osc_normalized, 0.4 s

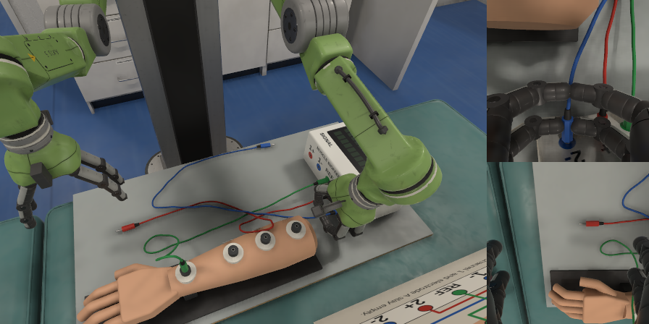R 441 -299 160, 0 0 -100, 0 100 0, 126, tips 18 -74 147, 18 74 147, -18 74 147, -18 -74 147. L 576 152 42, -32 -5 -95, -95 3 32, 0, tips 18 7 131, 18 -4 130, -18 -10 129, -18 10 129. Base. Camera 827 -140 612, -60 24 -76, 37 93 0

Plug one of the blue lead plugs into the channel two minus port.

[0.000, -0.002, 0.000, 0.000, 0.000, 0.000, -1.00, 0.000, 0.000, 0.000, 0.000, 0.000, 0.000, 0.000, 0.000, 0.000, 0.000, 0.000, 0.000, 0.002, 0.045, 0.000, 0.000, 0.000, 0.000, 1.00, 0.000, 0.000, 0.000, 0.000, 0.000, 0.000, 0.000, 0.000, 0.000, 0.000, 0.000, 0.000, 0.000, 0.000, 0.000]
